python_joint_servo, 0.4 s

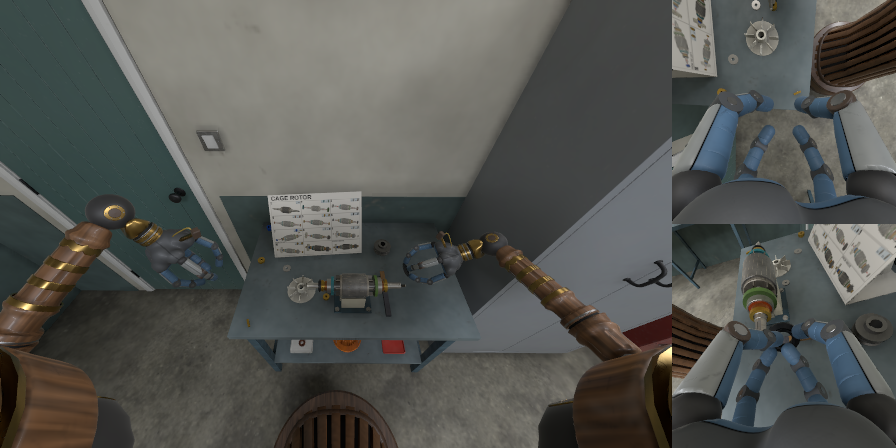R joints 81 57 -99 91 115 -73 60, 587 -288 157, 0 85 -53, 54 -45 -72, 3, tips 0 -14 172, 28 1 179, 0 8 169, -28 -1 179. L joints 91 61 -82 120 90 -99 77, 494 398 285, 0 -42 -91, -67 -67 31, 48, tips 0 34 179, 34 0 179, 0 -34 179, -34 0 179. Torso joints 470. Base. Head 0 46. Camera 115 0 895, 69 0 -72, 0 -100 0
right.servo_j([1.407, 0.998, -1.726, 1.594, 2.012, -1.278, 1.045])
right.gripper.move(0.003)
right.move_thumb(0.000, -0.014, 0.172)
right.move_index(0.028, 0.001, 0.179)
right.move_middle(0.000, 0.008, 0.169)
right.move_ring(-0.028, -0.001, 0.179)
left.servo_j([1.589, 1.056, -1.430, 2.097, 1.577, -1.736, 1.339])
left.gripper.move(0.048)
left.move_thumb(0.000, 0.034, 0.179)
left.move_index(0.034, 0.000, 0.179)
left.move_middle(0.000, -0.034, 0.179)
left.move_ring(-0.034, 0.000, 0.179)
torso.move(0.470)
base.move(0.000, 0.000, 0.000)
head.move(-0.002, 0.804)

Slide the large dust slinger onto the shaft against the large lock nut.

right.servo_j([1.464, 0.852, -1.708, 1.406, 2.191, -1.446, 0.818])
right.move_index(0.007, 0.000, 0.168)
right.move_ring(-0.005, 0.000, 0.168)
left.servo_j([1.588, 1.056, -1.430, 2.096, 1.576, -1.736, 1.339])
left.gripper.move(0.049)
head.move(-0.004, 0.807)
